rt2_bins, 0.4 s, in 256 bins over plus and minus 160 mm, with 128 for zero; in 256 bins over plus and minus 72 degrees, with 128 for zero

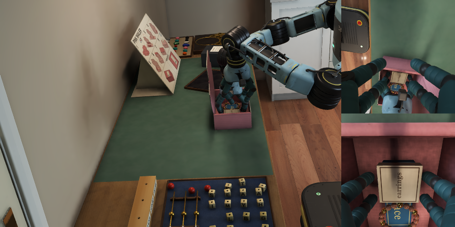R 523 93 834, 0 0 -100, 100 0 0, 65, tips 19 -40 131, 19 41 131, -19 41 131, -19 -40 131. L 502 254 976, 0 -21 -98, 99 15 -3, 32, tips 18 24 131, 19 -24 131, -19 -24 131, -19 24 131. Base. Camera 536 1602 1640, 13 -88 -46, -99 -9 -11

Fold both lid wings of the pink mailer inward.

0 125 128 146 128 128 128 108 128 128 128 128 128 128 128 128 128 128 128 128 128 128 128 128 128 128 209 128 124 128 128 131 128 128 132 128 128 125 128 128 128 128
